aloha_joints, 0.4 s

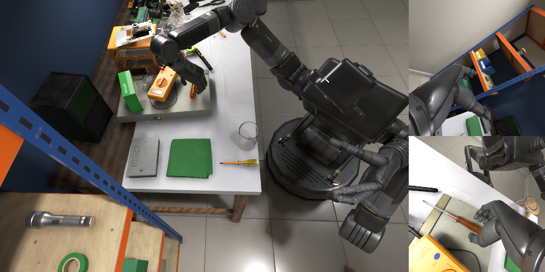R joints 10 135 14 72 145 -114 -131, 485 -471 852, 5 -27 -96, -69 69 -23, 38, tips 15 20 124, 21 73 125, 4 73 125, -12 74 122, -27 76 109. L joints 108 9 -11 136 27 -116 122, 529 98 1048, 57 -82 5, -82 -57 8, 96, tips 15 12 123, 21 -106 124, 4 -106 125, -13 -107 122, -28 -104 102. Torso joints 6. Camera 847 72 1530, -30 -42 -86, -74 67 -7
[1.891, 0.165, -0.192, 2.380, 0.476, -2.022, 2.125, 1.00, 0.015, 0.012, 0.123, 0.021, -0.106, 0.124, 0.004, -0.106, 0.125, -0.013, -0.107, 0.122, -0.028, -0.104, 0.102, 0.173, 2.360, 0.247, 1.263, 2.529, -1.988, -2.293, 0.39, 0.015, 0.020, 0.124, 0.021, 0.073, 0.125, 0.004, 0.073, 0.125, -0.012, 0.074, 0.122, -0.027, 0.076, 0.109, 0.006]

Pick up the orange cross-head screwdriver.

[1.891, 0.165, -0.192, 2.381, 0.476, -2.023, 2.125, 1.00, 0.015, 0.012, 0.123, 0.021, -0.106, 0.124, 0.004, -0.106, 0.125, -0.013, -0.107, 0.122, -0.028, -0.104, 0.102, 0.076, 2.374, 0.166, 1.209, 2.640, -2.006, -2.380, 0.40, 0.015, 0.020, 0.124, 0.021, 0.073, 0.125, 0.004, 0.074, 0.125, -0.012, 0.075, 0.122, -0.027, 0.076, 0.109, 0.006]
